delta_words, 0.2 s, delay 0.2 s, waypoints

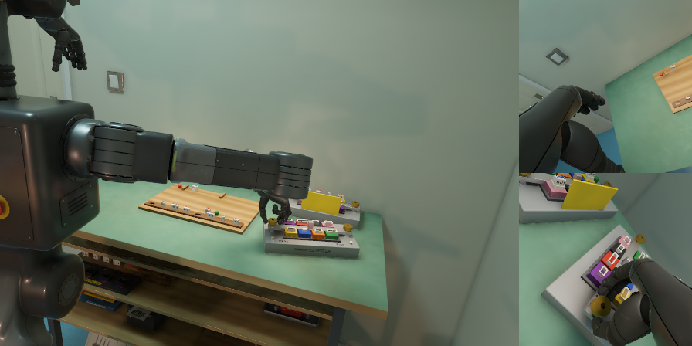R 87 518 1002, 0 100 0, 97 0 24, 30, tips 14 25 124, 23 70 125, 6 69 125, -10 42 59, -22 41 55. L -530 98 1027, 0 100 0, -14 0 -99, 96, tips 15 12 123, 21 -106 124, 4 -106 125, -13 -107 122, -28 -104 102. Base. Camera 598, 3 34 94, 100 -9 0

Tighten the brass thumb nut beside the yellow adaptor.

R up 1 near 1 ccw 48 open 1t501499500i500500500m501501500r500497505l501498504 L left 1 tipaway 0 B500500500
